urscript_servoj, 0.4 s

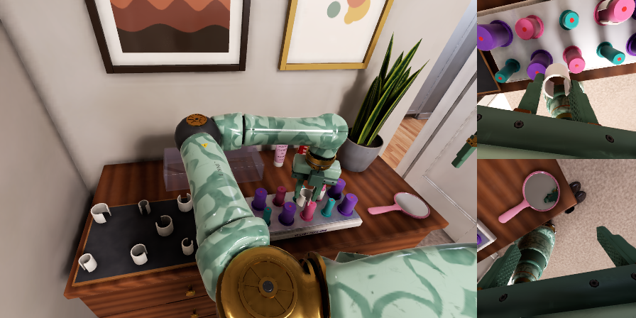R joints 100 55 -76 87 -141 140 160, 495 -355 250, 0 0 -100, 0 -100 0, 110. L joints 99 32 -91 112 130 -110 110, 405 105 149, -1 1 -100, -9 -100 -1, 36. Torso joints 388. Base. Camera -56 275 638, 77 4 -64, 10 -99 6
servoj([1.7536, 0.9576, -1.3266, 1.5259, -2.4646, 2.4385, 2.7859]) # right
rq_move(0) # right
servoj([1.7301, 0.5570, -1.5958, 1.9594, 2.2607, -1.9135, 1.9278]) # left
rq_move(171) # left
set_torso([0.388])
set_base([0.000, 0.000, 0.0000])

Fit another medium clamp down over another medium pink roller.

servoj([1.7486, 0.9576, -1.3246, 1.5255, -2.4636, 2.4350, 2.7878]) # right
servoj([1.6882, 0.4561, -1.5736, 1.8617, 2.2241, -1.9220, 1.9171]) # left
rq_move(194) # left
set_torso([0.389])
set_base([0.000, 0.000, -0.0002])
